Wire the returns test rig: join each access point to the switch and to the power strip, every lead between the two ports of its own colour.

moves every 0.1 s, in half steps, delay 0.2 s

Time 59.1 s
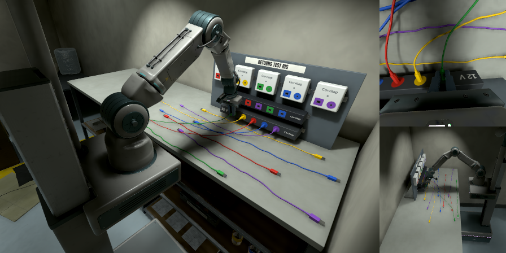C531 R563628499522595524427500569012e515516429

R504500505
R498500501
R496498498
hold
hold
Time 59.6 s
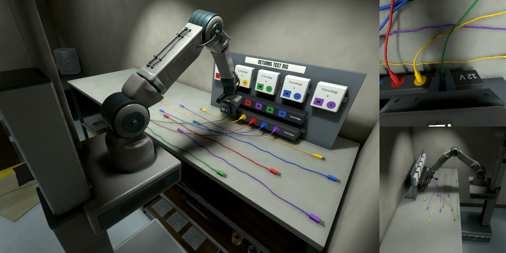C531 R563628499523594525427500568012e514515429

R496498498500498500514
hold
R499498498500500500500
hold
R500498500
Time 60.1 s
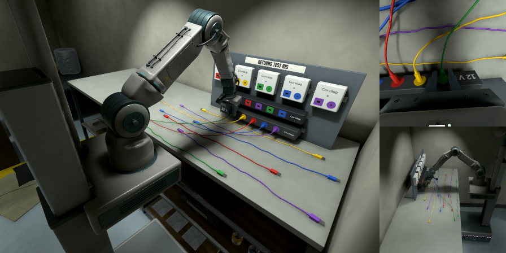C531 R563628499523594525427500568026e514515429

R492482496500498500500
R483464496500492500500
R468460509502474499500
R455472525503456500500
R449486538503444500500
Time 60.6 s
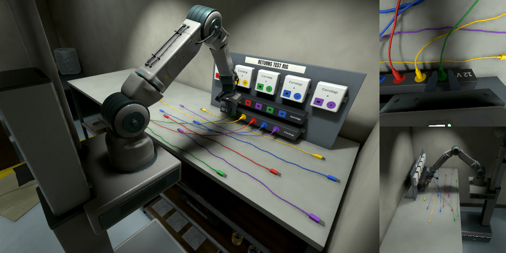C531 R561624499523594526424500565026e513512427

R451494541503444500500
R452500543504444499500e540526479
R452502543504444499500e543534482
R452506543504442499500
R451508541503442500500
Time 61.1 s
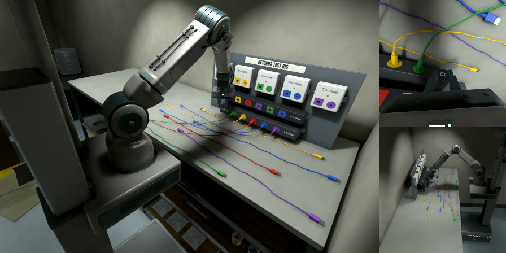C531 R548621508509593536403500525026e519513421

R452510543503444500500
R452512543503444500500
R451514544504444502500
R450514543504444502500
R451512541504444502500
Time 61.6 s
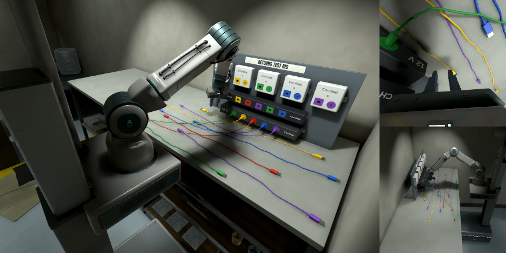C531 R537623518490592538403500476026e528525420

R452512543504444502500
R458520543503448500500
R468528543501454502500
R486530533501470502500
R502528524
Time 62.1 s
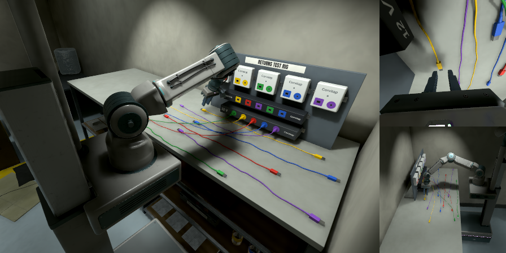C531 R525627529473591532425500434026e531541427

R509518511502498499500
hold
hold
hold
hold
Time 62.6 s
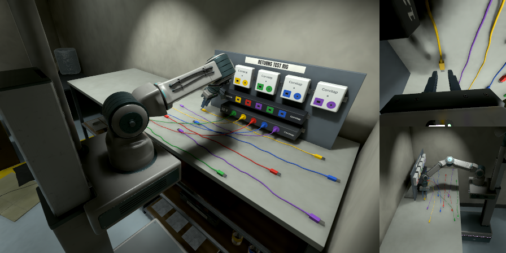C531 R525632533469591529431500427026e530550434

R501516502
R503532500498498501500
R503538500
R500530500500496500500
R500522500
R500516500
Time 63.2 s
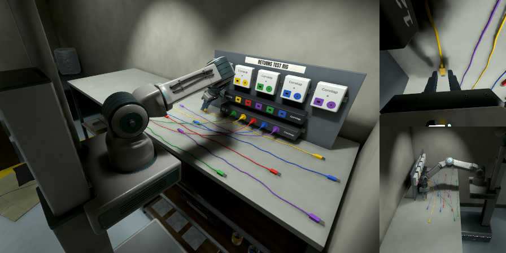C531 R525637533468591528432499427026e530554435

R500508500
hold
hold
R500506500497500500475
hold
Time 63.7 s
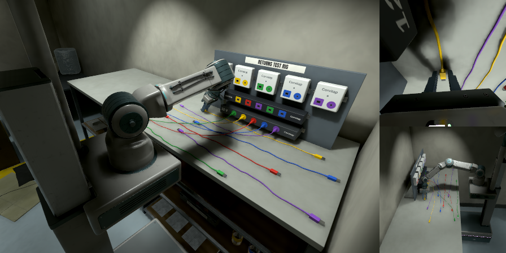C531 R525639533469590529433500426025e530555435

hold
R496506498500500500500
R495496494500502500500
R489478483500504500500
R495456470500516500500e516448460
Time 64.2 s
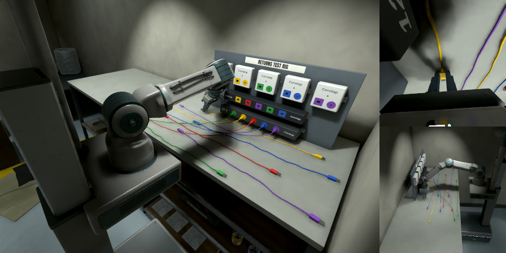C531 R526639533469591529432500426014e530555435

R515444456500536500500e518424443
R533448449500552500500
R540456448500558500500
R541460450498558501500
R542460451498558501500
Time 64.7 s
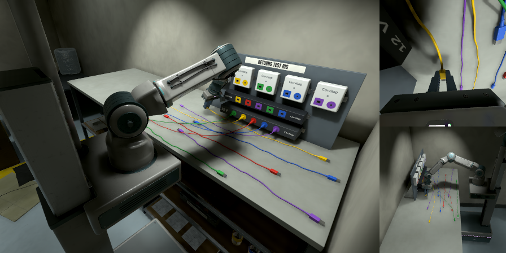C531 R529629524478591536415500447014e533541425

R544460450500558500500
R542462451500556500500
R542462451499556498500
R542462451499558498500
R541460452499558498500
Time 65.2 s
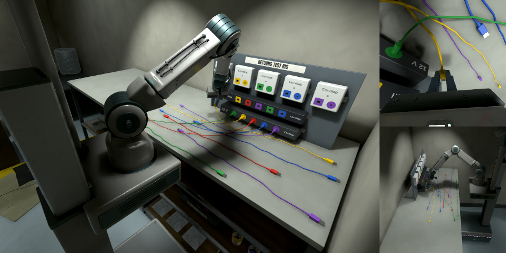C531 R539620512497591542400500494014e527519416

R542460451500558500500
R542462451500556500500
R542462451500558500500
R546468458499556498500
R549482471497550500500
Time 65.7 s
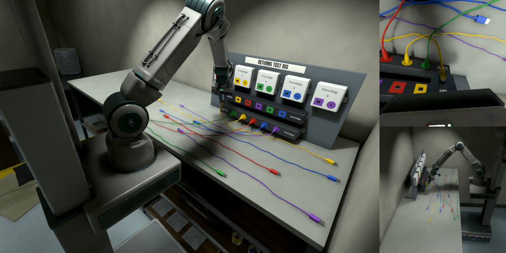C531 R550610500518591538409500542014e512503415

R548500488497536500500
R536514506500520500500
R520516512
R509510508
hold
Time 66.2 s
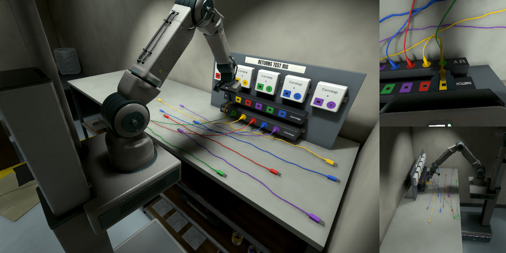C531 R560609496529591530427500569014e505501420

R500500500
hold
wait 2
R509498508
R517498517
R521498522
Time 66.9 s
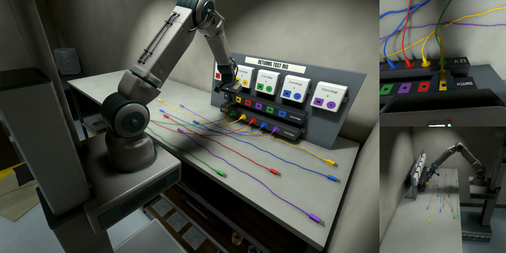C531 R561609497529591530427500569014e506502421

R518500519
R514500514
R513500512
R512498511
R510498512
